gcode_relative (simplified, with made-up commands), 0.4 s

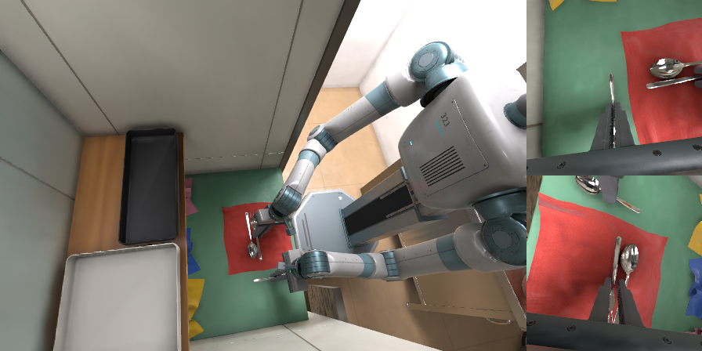R 573 75 823, 34 22 -92, 93 6 36, 14. L 530 241 818, 35 7 -93, 4 -100 -6, 4. Base. Camera 696 257 1850, -16 -38 -91, -98 13 12

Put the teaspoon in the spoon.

T1 G91 G1 X-1.0 Y-0.4 Z4.6 A0.0 B0.0 C-0.5 S15.0
T2 G91 G1 X0.0 Y0.0 Z0.0 A0.0 B0.0 C0.0 S0.4
